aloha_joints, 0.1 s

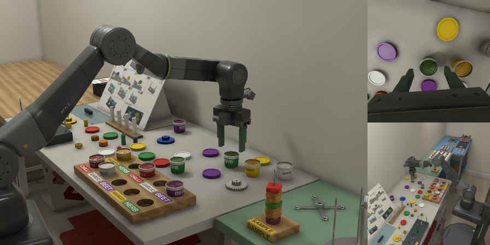R joints -4 60 41 0 79 -18, 757 -23 73, 0 0 -100, 37 -93 1, 68. Torso joints 433. Base. Camera -24 -1276 629, 42 85 -31, 89 -45 -2
[-0.063, 1.044, 0.712, -0.005, 1.381, -0.318, 0.62, 0.433, 0.000, 0.000, 0.000]

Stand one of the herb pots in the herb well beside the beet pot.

[-0.059, 1.066, 0.727, 0.004, 1.349, -0.332, 0.62, 0.433, 0.000, 0.000, 0.000]
